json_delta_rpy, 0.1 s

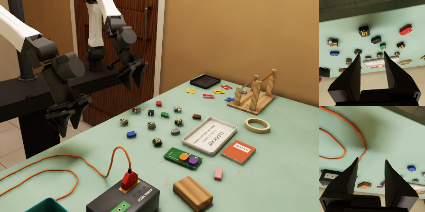R 499 -132 80, 41 14 -90, -32 95 0, 53. L 423 219 100, 59 6 -81, -4 100 5, 47. Camera 1176 -514 546, -57 69 -45, 75 66 6

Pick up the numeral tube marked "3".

{"right": {"position": {"x": 4.6, "y": 23.7, "z": 2.1}, "rotation": {"roll": 1.0, "pitch": -2.3, "yaw": 2.0}}, "left": {"position": {"x": 2.8, "y": -6.2, "z": -13.7}, "rotation": {"roll": -0.6, "pitch": -1.3, "yaw": 0.0}}}
